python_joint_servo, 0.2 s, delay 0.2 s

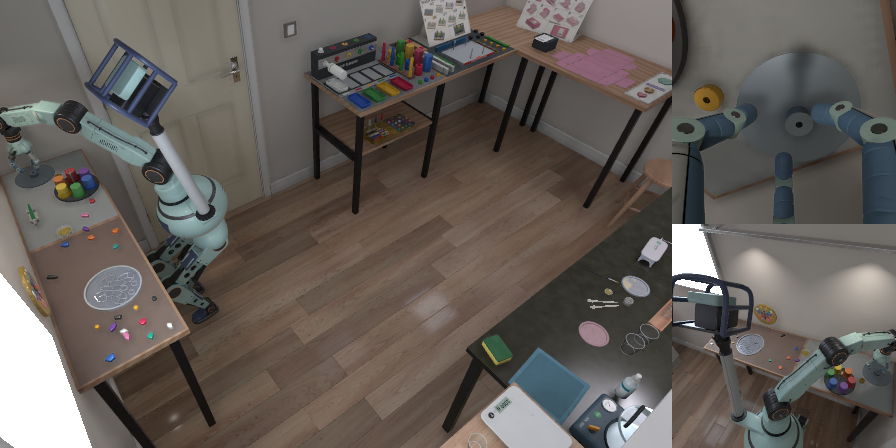R joints 47 37 60 9 75 8, 419 -440 77, 0 1 -100, 54 -84 -1, 55, tips 0 -35 147, 31 18 147, -31 17 146. Torso joints 152. Base. Camera 294 1712 1411, -42 -56 -71, -80 59 1
arm.servo_j([0.820, 0.649, 1.054, 0.155, 1.310, 0.145])
arm.gripper.move(0.055)
arm.move_thumb(0.000, -0.035, 0.147)
arm.move_index(0.031, 0.018, 0.147)
arm.move_middle(-0.031, 0.017, 0.146)
torso.move(0.152)
base.move(0.000, 0.000, 0.000)

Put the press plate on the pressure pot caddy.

arm.servo_j([0.839, 0.754, 0.947, 0.155, 1.308, 0.126])
arm.move_middle(-0.031, 0.018, 0.146)
